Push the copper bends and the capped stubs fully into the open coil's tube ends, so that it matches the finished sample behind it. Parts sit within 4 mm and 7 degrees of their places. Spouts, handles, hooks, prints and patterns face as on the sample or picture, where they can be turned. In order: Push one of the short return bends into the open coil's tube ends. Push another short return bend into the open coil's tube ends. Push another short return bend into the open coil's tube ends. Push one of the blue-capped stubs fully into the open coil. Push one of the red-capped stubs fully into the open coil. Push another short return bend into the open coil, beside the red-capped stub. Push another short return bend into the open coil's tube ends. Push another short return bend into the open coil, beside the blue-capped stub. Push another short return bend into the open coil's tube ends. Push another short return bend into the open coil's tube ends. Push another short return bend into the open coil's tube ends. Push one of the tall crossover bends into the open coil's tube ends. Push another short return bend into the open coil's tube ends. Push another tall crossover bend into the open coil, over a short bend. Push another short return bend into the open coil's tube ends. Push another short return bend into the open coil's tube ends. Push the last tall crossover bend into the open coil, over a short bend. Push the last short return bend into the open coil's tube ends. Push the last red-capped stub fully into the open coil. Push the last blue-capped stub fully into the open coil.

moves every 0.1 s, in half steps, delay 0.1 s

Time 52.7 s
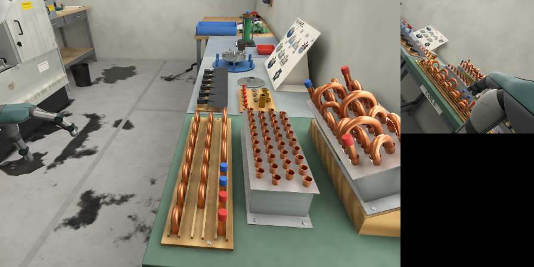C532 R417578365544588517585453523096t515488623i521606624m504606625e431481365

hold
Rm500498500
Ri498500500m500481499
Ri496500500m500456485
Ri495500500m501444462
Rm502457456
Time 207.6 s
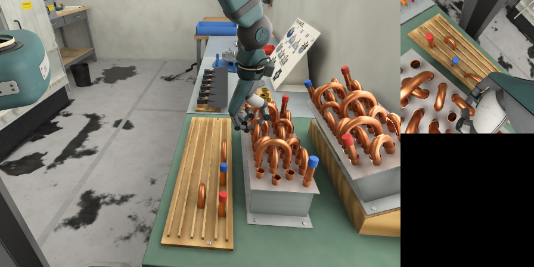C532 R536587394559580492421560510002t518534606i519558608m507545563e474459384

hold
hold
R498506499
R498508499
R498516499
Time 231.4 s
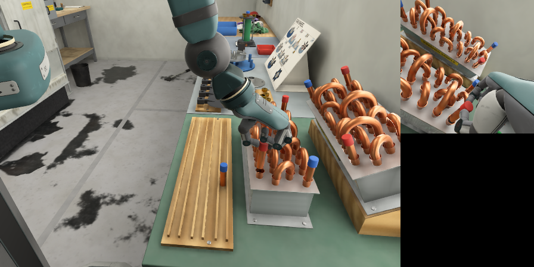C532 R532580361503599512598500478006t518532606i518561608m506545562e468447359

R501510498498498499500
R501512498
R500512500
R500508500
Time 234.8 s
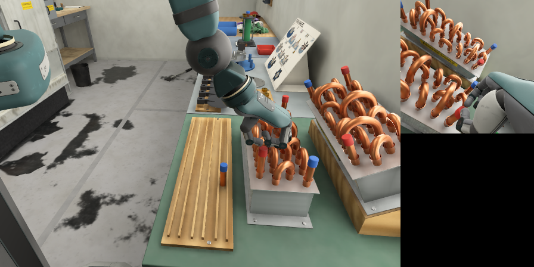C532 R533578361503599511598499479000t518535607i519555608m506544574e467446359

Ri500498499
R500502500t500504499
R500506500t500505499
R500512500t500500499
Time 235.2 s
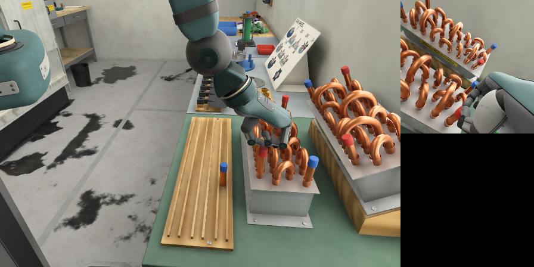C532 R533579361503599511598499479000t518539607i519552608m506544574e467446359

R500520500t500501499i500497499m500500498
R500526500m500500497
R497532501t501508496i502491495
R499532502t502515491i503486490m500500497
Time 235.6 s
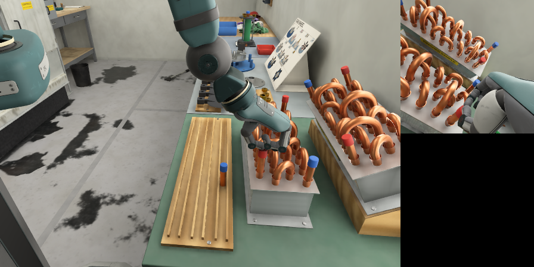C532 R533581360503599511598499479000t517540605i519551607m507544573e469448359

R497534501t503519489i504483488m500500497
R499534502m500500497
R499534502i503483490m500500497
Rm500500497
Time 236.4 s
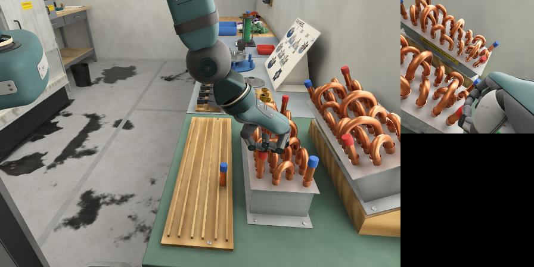C532 R533582360504599511598499479000t517540604i520550605m507544565e470449359

R499520502m500501498
R500508500i503484490
R500494500t502512494i502491494m500500502
R499480502t501500499i500504499m500499507
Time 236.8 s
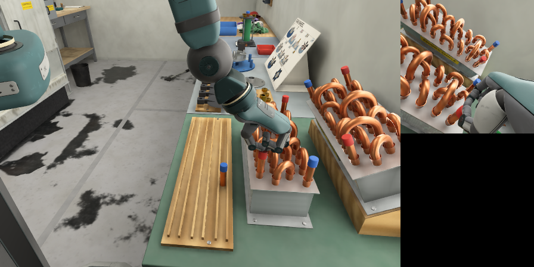C532 R533581360502599511598500479000t517540605i520550606m507545563e469448359

R498468504t500490502i498514501m500500507
R491468507497496501500t501494502i499509502m500500505
R475488522491482501500t500487503i498514502m499500506
R458512539485470500500t500491502
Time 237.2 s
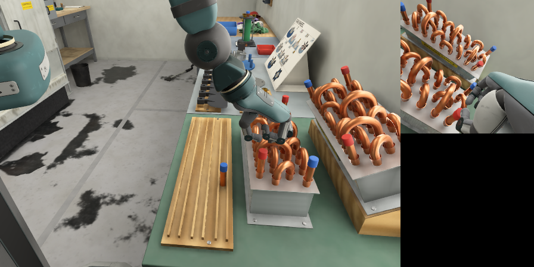C532 R531576361502600509598500482003t518534607i518560608m507544570e465444360

R438540554478460500500
R429562561476452501500t499497499m500500501
R438578554480458500500
R457582540487470501500
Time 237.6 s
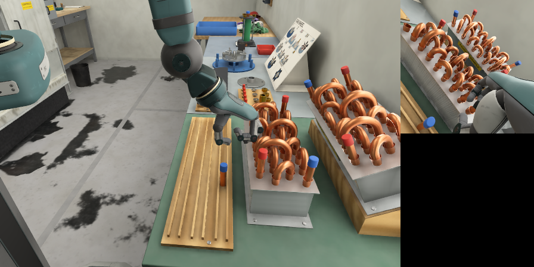C532 R518586372502600493599499514015t517526607i517568608m506544575e467446366

R475568524493484501500
R489546511498494499500
R498524504
R501508503
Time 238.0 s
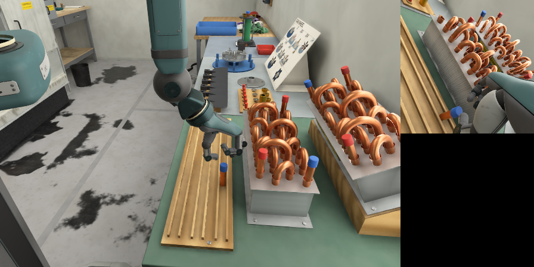C532 R513599376503599489597500524015t517526607i517568608m506544575e475458370

R499502502
hold
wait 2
R501506498
R501512498
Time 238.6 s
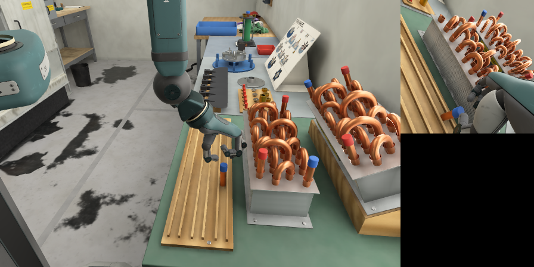C532 R513599376503599489597500524015t517526607i517568608m506544575e476459370

R502524496
R500532496t500505500i500495500
R502526496
R501516498500500500500t501504500i501495500
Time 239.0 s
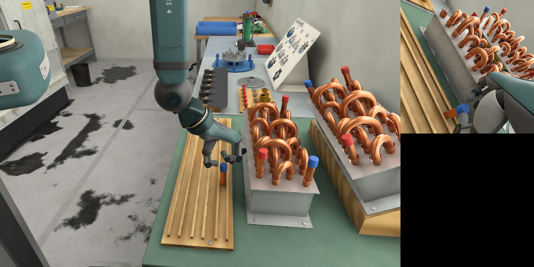C532 R513604375503599489597500524014t517526607i517567608m506544575e478463370

R501508498t501502500i501495500
Ri501495500
Rt500502500i500495500
Rt500499499i500499499m500500499
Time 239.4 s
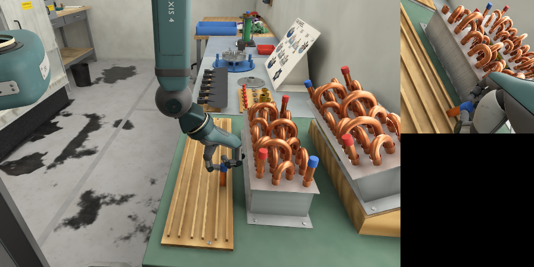C532 R514606375503599489597500524007t518530607i518561608m506544574e480465370

Rt500502498i500497498m500500497
Rt500505497i501495497
Ri501496497m500500497
Rt500506498i501493497m500500497
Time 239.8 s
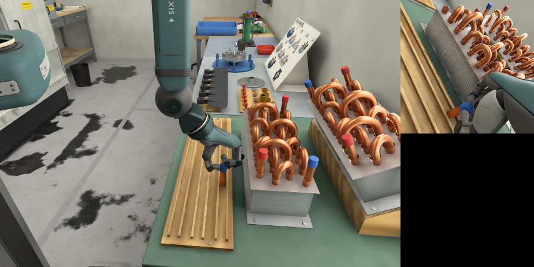C532 R514606375503599489597500524006t518531606i518560608m506544572e480465370

Rm500500497
Rm500500497
R500498500t500502499i501495498m500500497
R500494500i501496498m500500497
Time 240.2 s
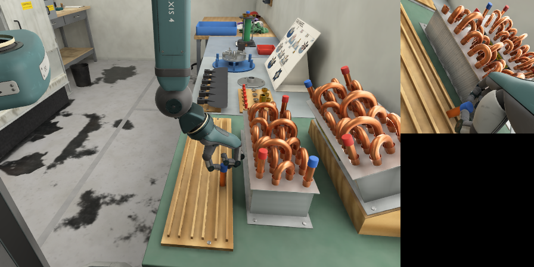C532 R514606375503599489597500524006t518532606i518561608m506544569e480465370

R499482502
R504456510500498500500m500501499
R511430524500494500500
R521410552502490501500
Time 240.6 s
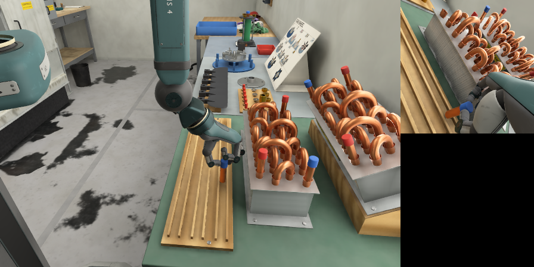C532 R514601376503599489597500525006t518532606i518561608m506544566e477461370

R532398579502484501500
R541400598502482501500
R546410611502480501500i500495498m500500499
R549434616502478501500
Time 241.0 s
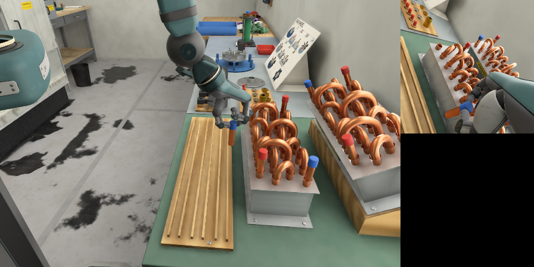C532 R521580391504599490594500535006t518532606i518561608m506545566e465444377

R549462616500480500500t500503498i501494497m500500498
R549484616500480500500
R547498615500480500500t500504498i501493497
R541512604498482499500t500505497i501492496m500500499
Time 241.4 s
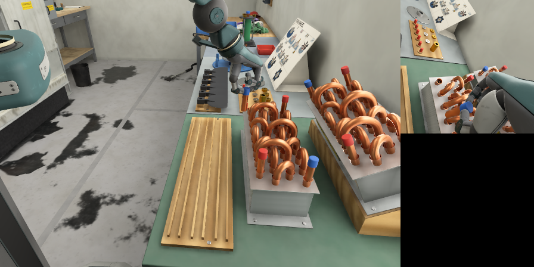C532 R531571416505599490587500549006t518532606i518561608m506545564e461444386

R532524588499484497500
R523538560501490498500
R512542533501496498500
R505530513501498498500
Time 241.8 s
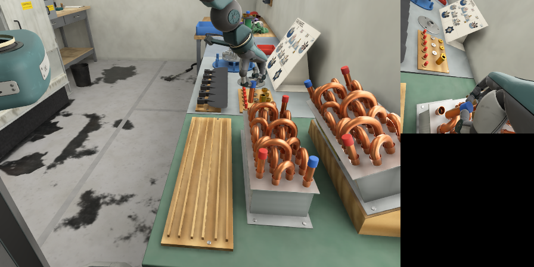C532 R539575434506599490581501559006t518532606i518561608m506545563e465453395

R500514504t500503499i501494497
Rt500501499i501496498
Rm500500501
Rm500500502
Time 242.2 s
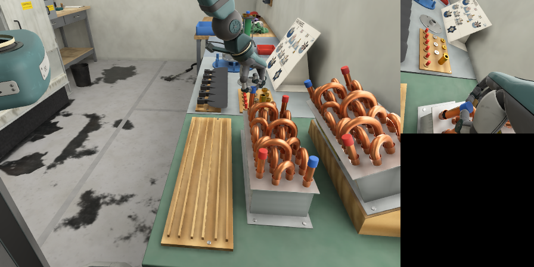C532 R540579436507599490580500559006t518532607i518561608m506545563e467457397

hold
hold
R500502500i501495497
Rt500502499
R502506501502502501500
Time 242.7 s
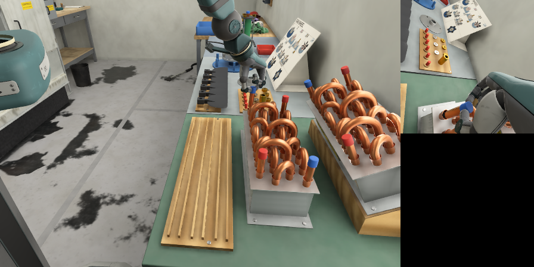C532 R540580436507599490580500559006t518532606i518561608m506545565e467457397

R502510501
R501514498
R501514498m500500499
R500508500
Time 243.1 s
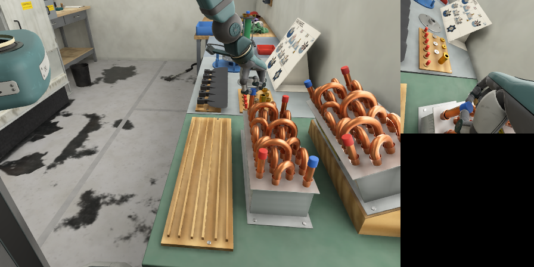C532 R540582436507599491581500559006t518532607i518561608m506545565e468458397

Rt500503499i501494498
R500504500i501494497m500500499
Rt500504498i501493497
Rt500505498
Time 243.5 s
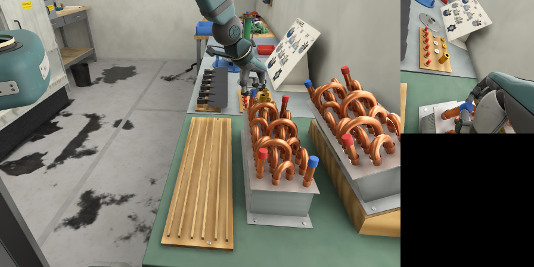C532 R540582436507599491581500559006t518532606i518561608m506545564e468459397

Ri501492496
Rt501506497i502491496
R498506499t501508497i502490495
R496508498m500500499
R496510498
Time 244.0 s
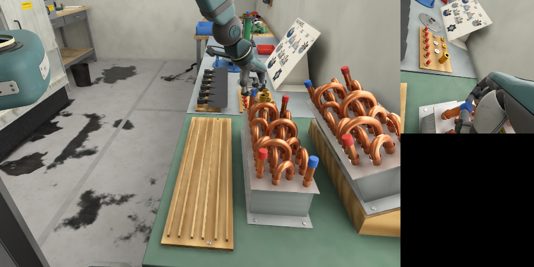C532 R540583436507599491581500559006t518532606i519561608m506545563e468459397

R496512498t501506497i501492496
Rt500502499i500497499m500500501
Rt500499500i500501500m500500501
Rt500496501i500503500
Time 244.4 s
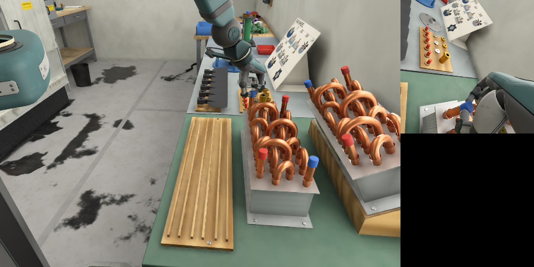C532 R540583436507599491581500559006t518532606i518561608m506545563e469460397

hold
Rt500498500
hold
R500496500t500501499i500501500m500499503
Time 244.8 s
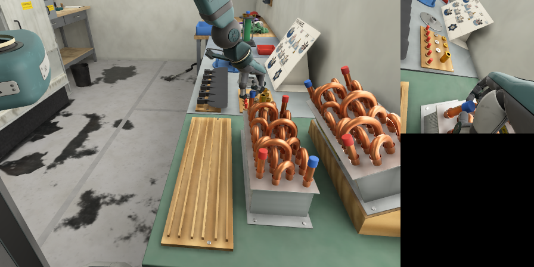C532 R539584436507599491581500559011t518528607i518564608m506545563e469460397

R500494500m500499504
R500492500m500499505
R500490500m500500506
R500482500m500500506
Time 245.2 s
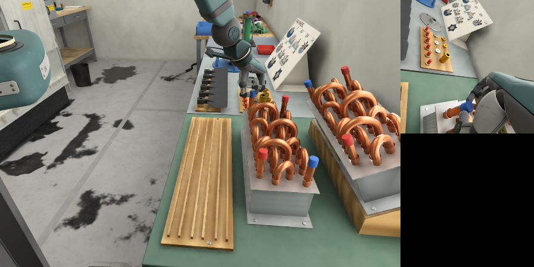C532 R539583436507599491581500559010t518529606i518564608m506543568e468459397

R501474498t500505500i500495500m500500505
R503478499m500500503
R504488500i500495500
Ri500495500
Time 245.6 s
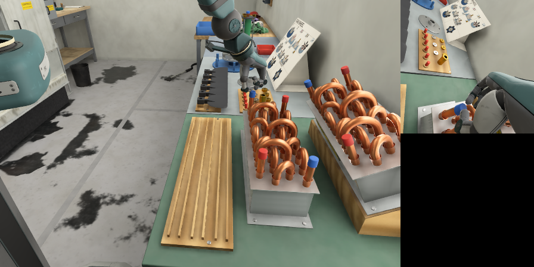C532 R540579436507599491581500559004t518533606i518560608m506543574e467456396

Rt500501500i501495500
R503500499t500502500i501495500
Rt500503500i501495500
R500500500t500503500i500495500
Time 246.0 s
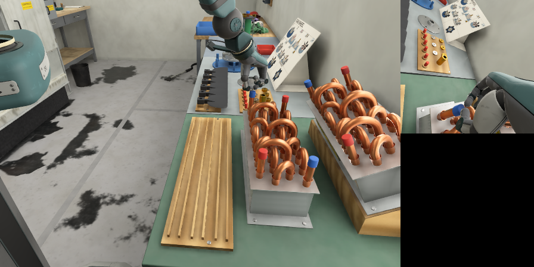C532 R540578436507599491581500558000t518535606i519555608m506543574e467456396

Rt500503500
R500500500500500500500t500503500
R500502500t500504500
R500506500t500504500
R500512500t500502499i500499499
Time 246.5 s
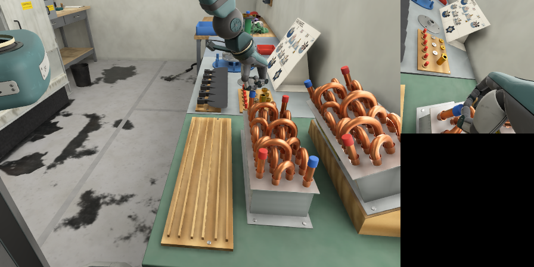C532 R540579436507599491581500559000t518539607i519552609m506543574e467456396

R500520500t500502498i501497498m500500499
R498528499m500500497
R497534497t501509495i502492495
R500532496t503516490i503486491m500500497
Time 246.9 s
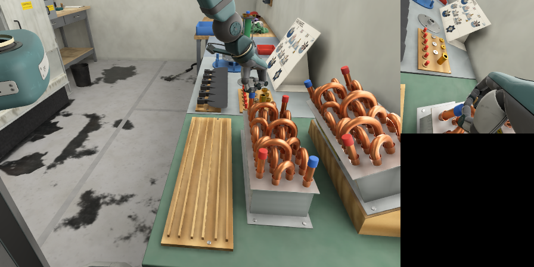C532 R540581436507599491581499558000t518540606i520551606m506543573e468458397

R498534495t503519488i504483489m500500497
R498536495t503519489m500500497
Rm500500497
Rm500500497
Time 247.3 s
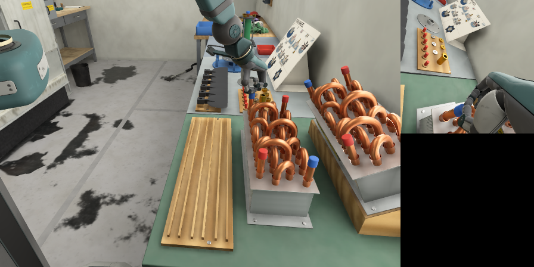C532 R541582437508599492581498558000t518540604i520551605m506544569e469459397

Rm500500497
Rm500500497
Rm500500497
R497534492m500501498
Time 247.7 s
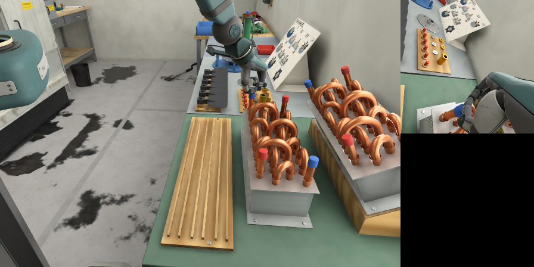C532 R541582437508599492581498558000t518540604i520551605m507544566e469459397

R498522495m500501498
R499508497i504483490m500501499
R501496498t502512493i502490494m500500502
R501482498t501502498i500501499m500499507
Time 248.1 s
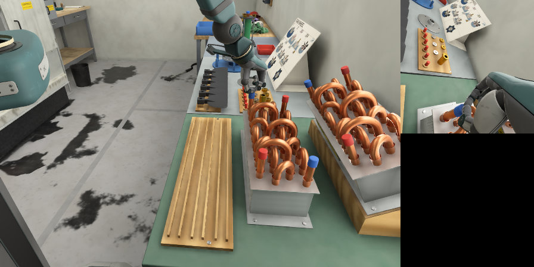C532 R540581437507599491581499558000t518540605i520550606m507545563e468459397

R499458497t499483501i497520501m500500507
R492436494500500500500t497478502i496525501m500500505
R472416490501502503500t497479502i497522501
R448406484502504505500i499512500m500499505
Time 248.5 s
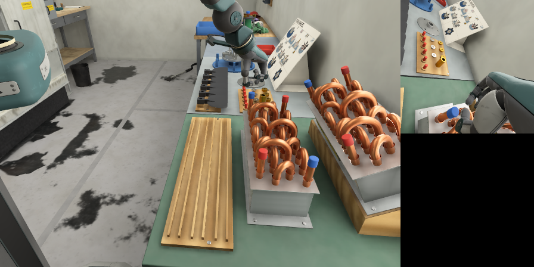C532 R540573437507599491581500559011t517529606i517565607m507544570e465453395

R420416475504506506500t500495500
R400436469505508509500
R398462470504508510500t501499500
R406484471504508510500
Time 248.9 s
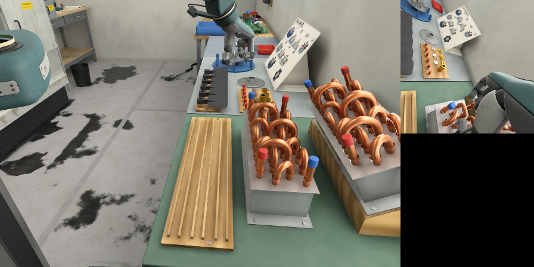C532 R524555432503600494584501555028t515517607i516577607m507543574e450435389

R432498480503506508500
R460502487502504505500
R481502494
hold
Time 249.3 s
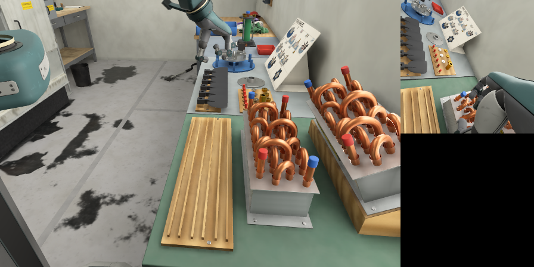C532 R508553427498600496586504551028t516517607i516577607m507543575e441428385

hold
hold
hold
hold
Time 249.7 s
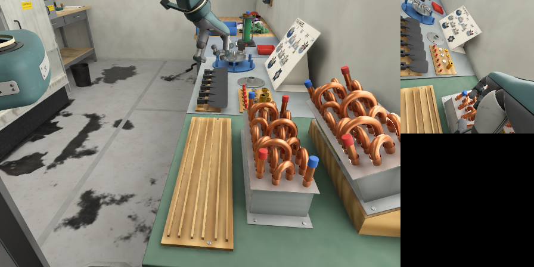C532 R508553427497600496586504551028t516517607i516577607m507543575e441428385

hold
hold
hold
hold
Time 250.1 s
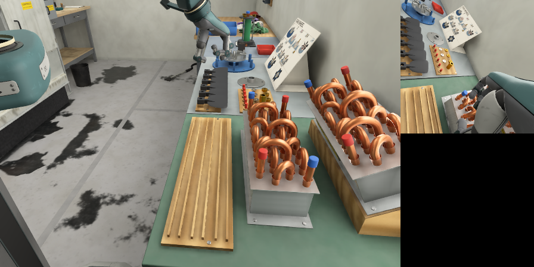C532 R508553427497600496586505551028t516517607i516577607m507543575e441428385

done
